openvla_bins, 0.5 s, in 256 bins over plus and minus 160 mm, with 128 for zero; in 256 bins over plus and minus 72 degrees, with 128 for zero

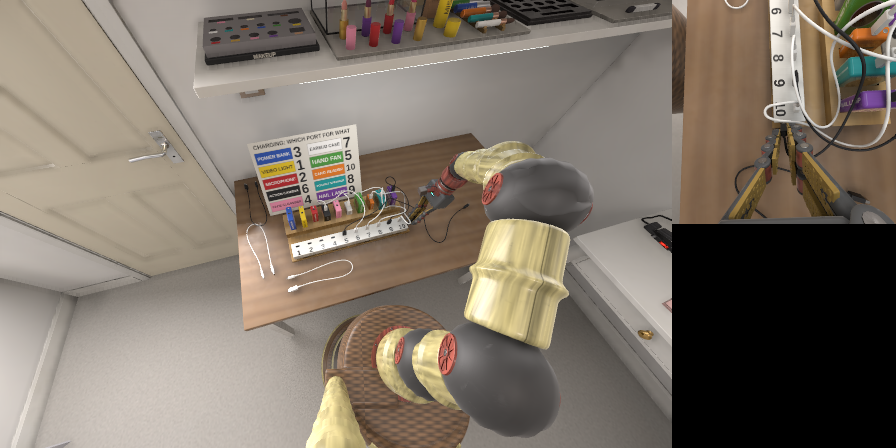R 312 -20 891, -28 56 78, -27 -83 50, 10. Base. Camera 822, 0 -51 -86

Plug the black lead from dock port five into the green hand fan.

136 121 122 128 128 128 1 128 128 128
